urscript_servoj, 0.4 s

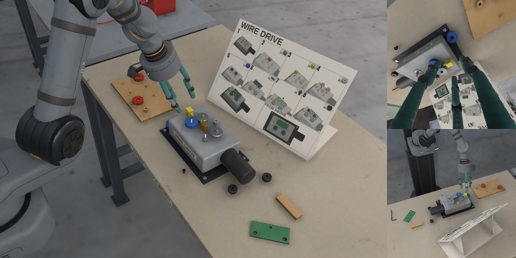R joints -7 -23 28 113 -38 29 35, 617 176 135, 36 -4 -93, -21 97 -12, 58. Torso joints 801. Base. Camera 161 -584 877, 39 60 -70, 84 -54 2
servoj([-0.1167, -0.4054, 0.4804, 1.9711, -0.6607, 0.5087, 0.6180])
rq_move(140)
set_torso([0.801])
set_base([0.000, 0.000, 0.0000])

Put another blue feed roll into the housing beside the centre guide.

servoj([-0.1999, -0.3311, 0.6794, 1.6162, -0.4415, 0.8831, 0.4510])
